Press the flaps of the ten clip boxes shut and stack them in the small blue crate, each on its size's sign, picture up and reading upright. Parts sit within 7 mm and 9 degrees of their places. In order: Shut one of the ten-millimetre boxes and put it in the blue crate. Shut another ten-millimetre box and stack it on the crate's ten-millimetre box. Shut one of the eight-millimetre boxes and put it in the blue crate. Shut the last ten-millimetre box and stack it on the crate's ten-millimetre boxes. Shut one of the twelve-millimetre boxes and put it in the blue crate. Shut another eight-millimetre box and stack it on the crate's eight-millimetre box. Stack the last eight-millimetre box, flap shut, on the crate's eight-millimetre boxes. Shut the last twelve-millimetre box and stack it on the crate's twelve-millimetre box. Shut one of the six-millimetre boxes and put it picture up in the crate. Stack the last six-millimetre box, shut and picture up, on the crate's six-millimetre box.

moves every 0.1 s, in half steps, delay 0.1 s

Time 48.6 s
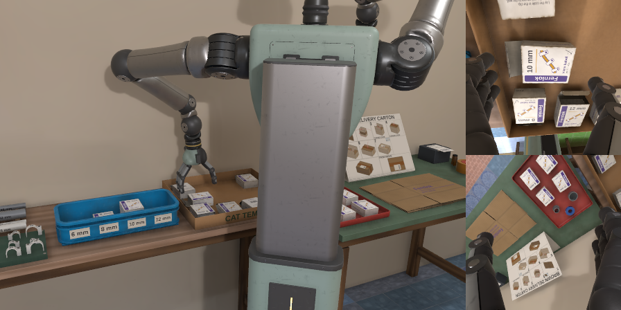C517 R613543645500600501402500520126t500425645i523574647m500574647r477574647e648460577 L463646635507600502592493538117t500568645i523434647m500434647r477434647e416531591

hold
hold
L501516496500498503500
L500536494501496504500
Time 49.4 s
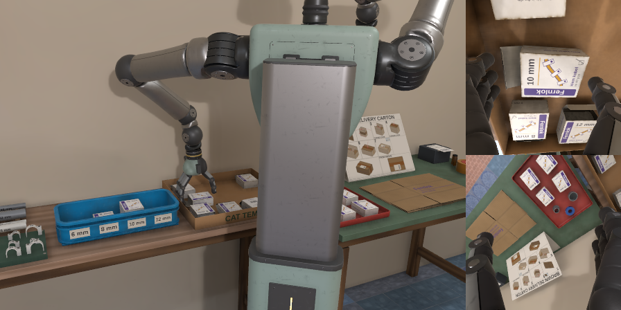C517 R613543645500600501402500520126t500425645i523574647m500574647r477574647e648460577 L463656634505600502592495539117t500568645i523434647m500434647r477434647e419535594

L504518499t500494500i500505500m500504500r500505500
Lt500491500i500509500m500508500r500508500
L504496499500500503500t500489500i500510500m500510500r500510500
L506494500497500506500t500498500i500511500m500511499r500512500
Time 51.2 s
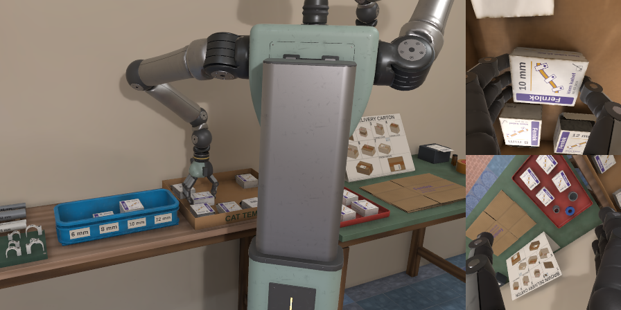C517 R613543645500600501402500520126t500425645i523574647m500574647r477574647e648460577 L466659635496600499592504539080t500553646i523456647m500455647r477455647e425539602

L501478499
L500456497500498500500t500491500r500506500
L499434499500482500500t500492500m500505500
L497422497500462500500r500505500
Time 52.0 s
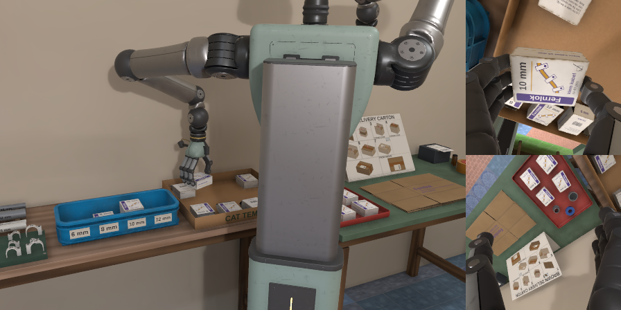C517 R613543645500600501402500520126t500425645i523574647m500574647r477574647e648460577 L463637633498600498557503582080t500553645i523456647m500456647r477456647e418531594

L460484470497402500500t500492500
L456492465500400500500
L455498463500400500500
L457500464499402499500
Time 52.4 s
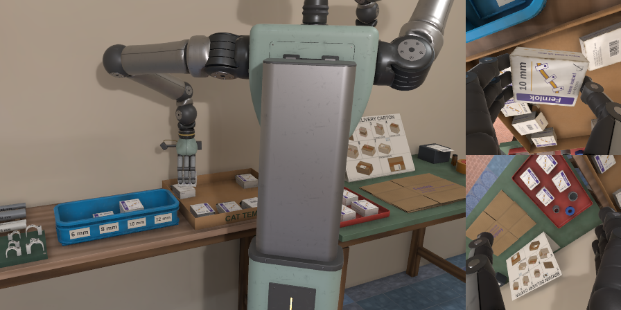C517 R613543645500600501402500520126t500425645i523574647m500574647r477574647e648460577 L454635626500600497485503599080t500553645i523456647m500456647r477456647e412527584

L454498464499400499500
L457498464499400501500
L458500465499402501500
Re499502504 L458500465500402500500e489482454
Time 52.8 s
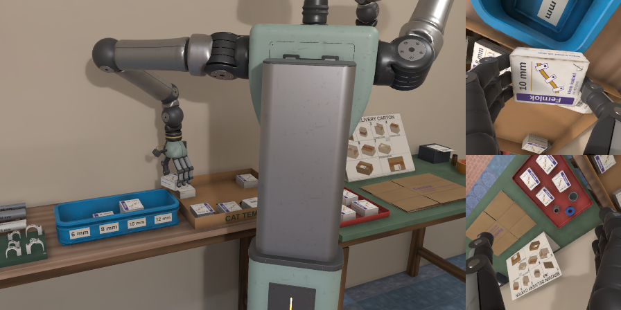C517 R613543645500600501402500520126t500425645i523574647m500574647r477574647e648460577 L444635619502600498421503561080t500553645i523456647m500456647r477456647e408521573

L457498464500402500500e488484449
L458498465499400499500
L457500464499402499500
L456500465499402501500
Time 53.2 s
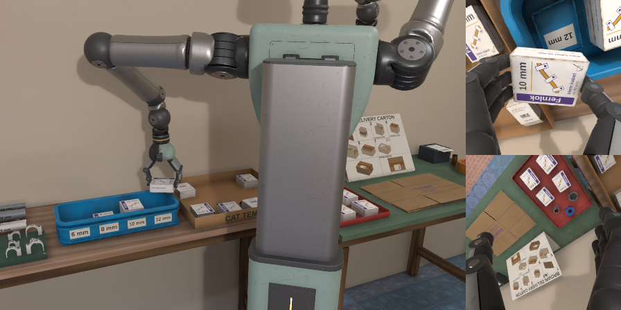C517 R613543645500600501402500520126t500425645i523574647m500574647r477574647e648460577 L435635611503600499400503491080t500553645i523456647m500456647r477456647e406517562

L454500464499400501500
L456498465500402500500e499490458
L453498463499402499500e501496456
L451500461499402499500e502496458
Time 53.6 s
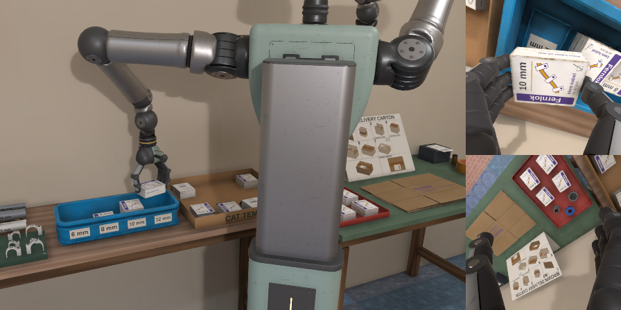C517 R613543645500600501402500520126t500425645i523574647m500574647r477574647e648460577 L424635603502600501434502425080t500553645i523456647m500456647r477456647e406513552

L448500458497402500500e502492458
L444498454499402501500e503490456
L444498457500412500500e505492457
L444500457499420499500e506498462
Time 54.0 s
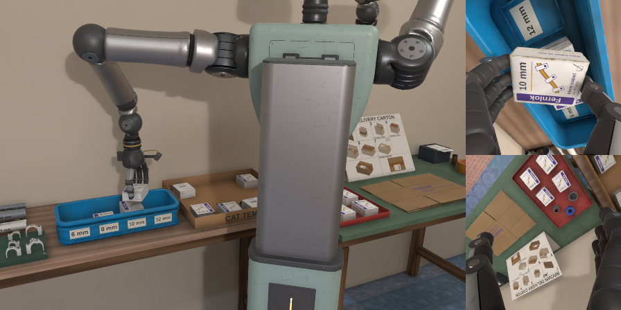C517 R613543645500600501402500520126t500425645i523574647m500574647r477574647e648460577 L412636594500600502502502400080t500553645i523456647m500456647r477456647e407511542

L456498465499440501500e505500469
L468498472499462501500
L483498483500480500500
L490498490500490500500
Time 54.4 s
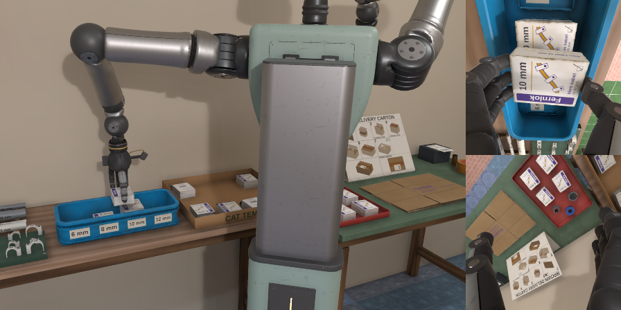C517 R613543645500600501402500520126t500425645i523574647m500574647r477574647e648460577 L403636587500600501541501409080t500553645i523456647m500456647r477456647e408511534

hold
hold
hold
L517502505501500501500
L531506514
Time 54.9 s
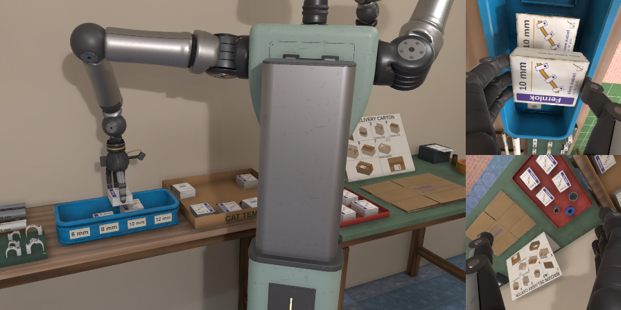C517 R613543645500600501402500520126t500425645i523574647m500574647r477574647e648460577 L402636586500600501544501410080t500553645i523456647m500456647r477456647e408511534

L537512519500498503500
L537518519500498503500t500494501i500503500m500503500r500503500
L524520512t500498500i500501500m500501500r500501500
L507516501t500501500i500499500m500499500r500499500
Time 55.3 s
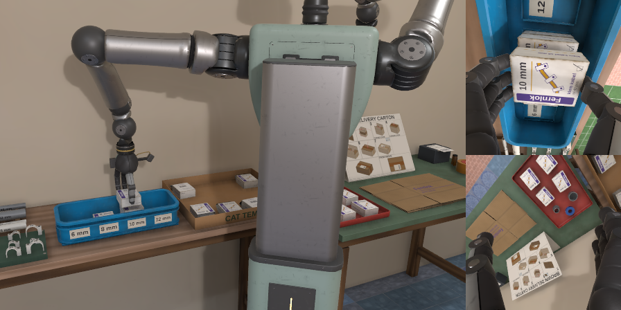C517 R613543645500600501402500520126t500425645i523574647m500574647r477574647e648460577 L410639591498600502544502410080t500553645i523456647m500456647r477456647e407513539

L501508496
Lt500501500i500499500m500499500r500499500
Lt500501500i500499500m500499500r500499500
Lt500503500i500497500m500497500r500497500
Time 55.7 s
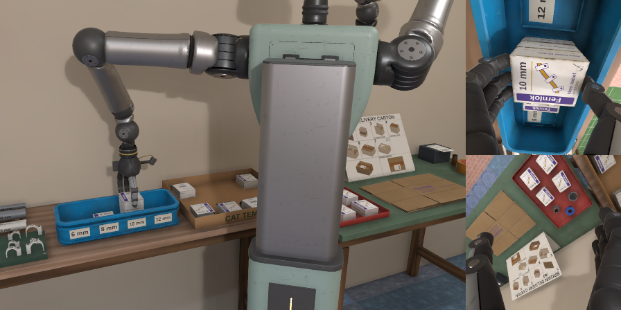C517 R613543645500600501402500520126t500425645i523574647m500574647r477574647e648460577 L410641591498600502544502410083t500555645i523455647m500455647r477455647e406514541

Lt500504500i500496500m500496500r500496500
Lt500502500i500496500m500496500r500496500
L501498499t500499500i500496500m500496500r500496500
L503494497t500496500
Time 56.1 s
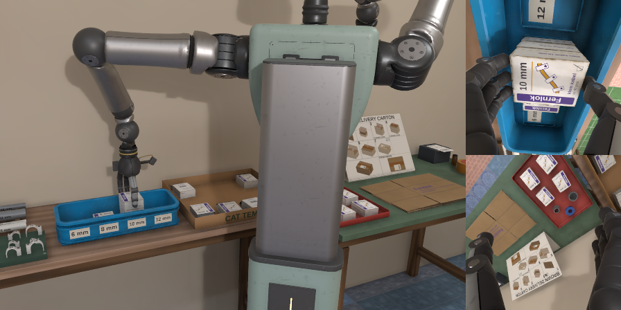C517 R613543645500600501402500520126t500425645i523574647m500574647r477574647e648460577 L410641591498600502544502410089t500558645i523451647m500451647r477451647e406514541

L503478494
L507458496501502501500t500498500i500498500m500498500r500498500
L526446514501512501500t500503500i500495500m500495500r500495500
L549444536501526501500t500507500i500491500m500492500r500492500e499498507
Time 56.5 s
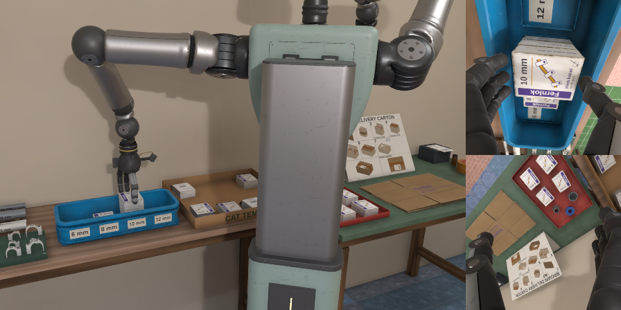C517 R613543645500600501402500520126t500425645i523574647m500574647r477574647e648460577 L411637591498600502544503410088t500555645i523449647m500449647r477449647e407512538

L573464560501544501500t500509500i500490500m500490500r500490500e494514547
L589490578501560501500e490524579
L593502579501572501500i500496499r500496499
L595500580503580500500
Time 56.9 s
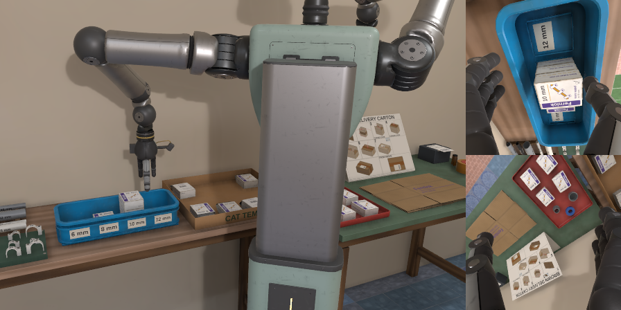C517 R614543645500600501402500521126t500425645i523574647m500574647r477574647e648460577 L425630604498600504513504401105t500562645i523439647m500439647r477439647e406514546

L596500579504588499500
L595500578504592499500
L592500575504594499500
L592500578506598497500
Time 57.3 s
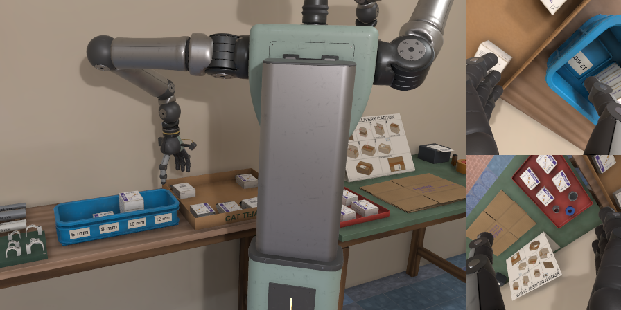C517 R613543645500600501402500520126t500425645i523574647m500574647r477574647e648460577 L446631623502600505450506414108t500563645i523438646m500438647r477438646e407520568

L591500579506598497500
L589500578504598496500e549522605
L592498578503600497500
L591498579503600497500
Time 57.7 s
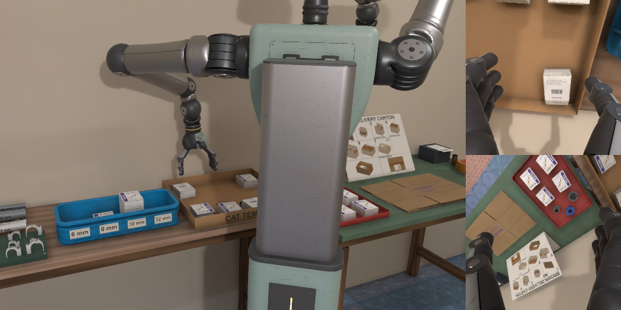C517 R613543645500600501402500520126t500425645i523574647m500574647r477574647e648460577 L466631641509600503405510472108t500564645i523438646m500438647r477438646e415526591

L593502579501598496500
L595500580500594497500
L596500582500590497500e616502607
L596500582501584499500
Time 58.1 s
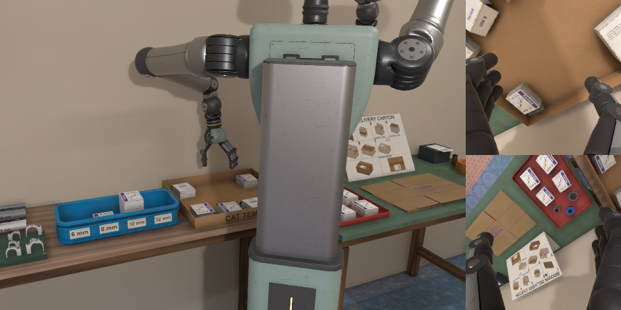C517 R613543645500600501402500520126t500425645i523574647m500574647r477574647e648460577 L486632660512599495411513544108t500564645i523438646m500438647r477438646e433530614

L595502580501574499500
L593508576499566499500
L576534562500548500500
L555560544503530500500
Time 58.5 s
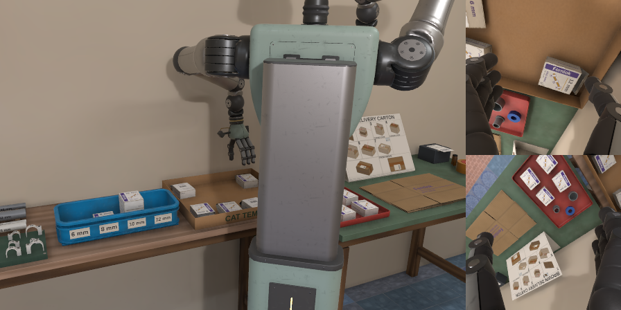C517 R613543645500600501402500520126t500425645i523574647m500574647r477574647e648460577 L506633678509599487450516585108t500564645i523438646m500438647r477438646e463530632

L527564521501514499500
L507546504
L497524497
hold
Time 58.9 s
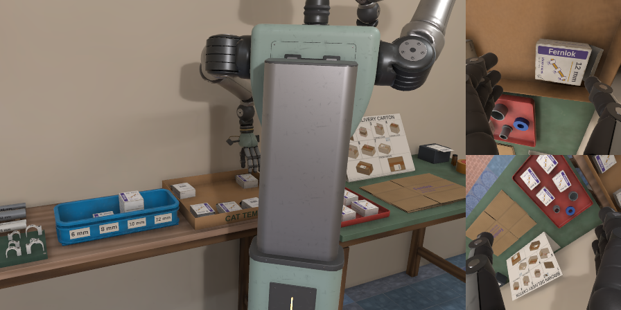C517 R614543645500600501402499520126t500425645i523574647m500574647r477574647e648460577 L514645685508599486462516591108t500564645i523438646m500438647r477438646e481537636

L500498497501500501500
L500498497
L500500497
L500514500500498503500
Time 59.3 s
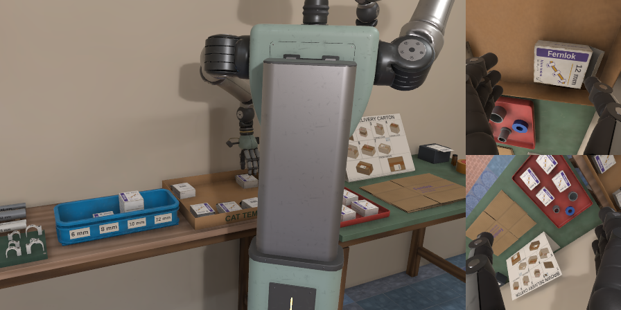C517 R614543645500600501402500520126t500425645i523574647m500574647r477574647e648460577 L514646685507599487462515591108t500564645i523438646m500438647r477438646e481538636

L500528503500498506500
L501530501
L501524499
L500512494
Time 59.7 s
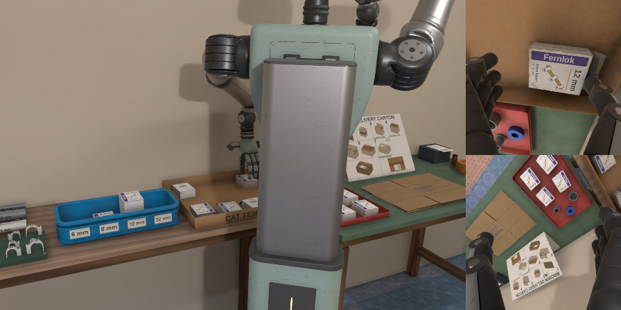C517 R614543645500600501402500520126t500425645i523574647m500574647r477574647e648460577 L514651686505599486461514591108t500564645i523438646m500438647r477438646e487542635

L500502492500500500500
L503498486
L504496482
L500488494504500501500
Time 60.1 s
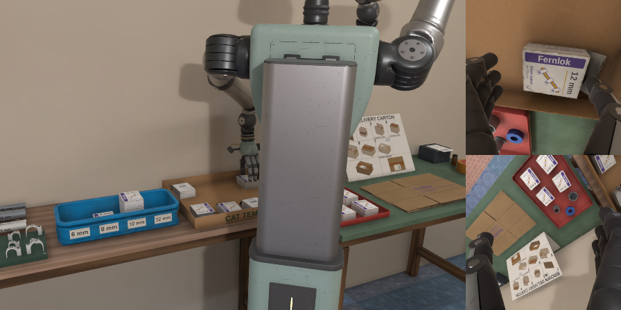C517 R614543645500600501402500520126t500425645i523574647m500574647r477574647e648460577 L514653685505599486461514591108t500564645i523438646m500438647r477438646e487543635

L495482511510500504500
L490484521514500505500
L490490521516500507500
L492494511510500504500
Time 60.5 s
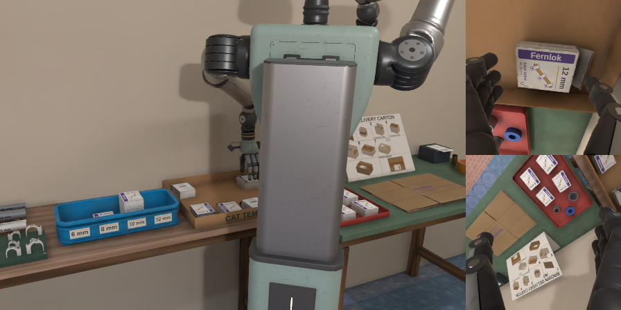C517 R614543645500600501402500520126t500425645i523574647m500574647r477574647e648460577 L513651687502600493461507592108t500564645i523438646m500438647r477438646e483540635

hold
hold
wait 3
L499498496
hold
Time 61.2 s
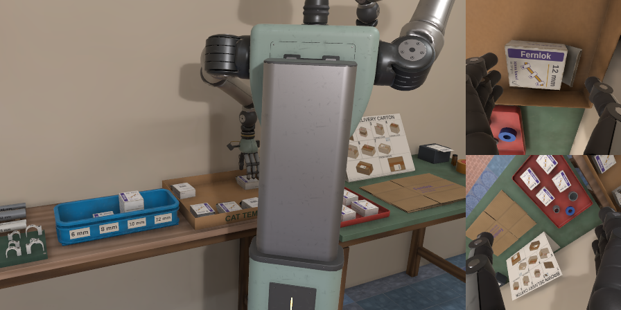C517 R614543645500600501402500520126t500425645i523574647m500574647r477574647e648460577 L512650689500600497461503592108t500564645i523438646m500438647r477438646e482540635

hold
hold
L499516496500498500500t500502500i500498500m500497499r500498500
L499534496497498500500
L500540494496498499500m500498500r500498500
